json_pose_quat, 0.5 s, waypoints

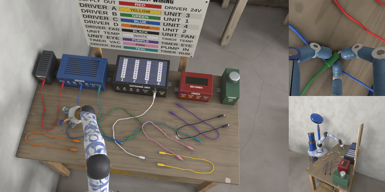R 564 259 10, 19 54 -82, 96 7 27, 19, tips 0 -19 133, 14 8 133, -15 10 133. Base. Camera 62 -193 1478, 41 5 -91, 12 -99 0
{"arm": {"position": [0.564, 0.259, 0.010], "rotation": [0.109, -0.621, -0.724, -0.280], "gripper": 0.019, "thumb": [0.000, -0.019, 0.133], "index": [0.014, 0.008, 0.133], "middle": [-0.015, 0.010, 0.133]}, "base": [0.000, 0.000, 0.000]}

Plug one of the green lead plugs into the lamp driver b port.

{"arm": {"position": [0.565, 0.259, 0.007], "rotation": [0.107, -0.620, -0.724, -0.282], "gripper": 0.006, "thumb": [0.000, -0.018, 0.133], "index": [0.005, 0.003, 0.132], "middle": [-0.006, 0.004, 0.132]}}
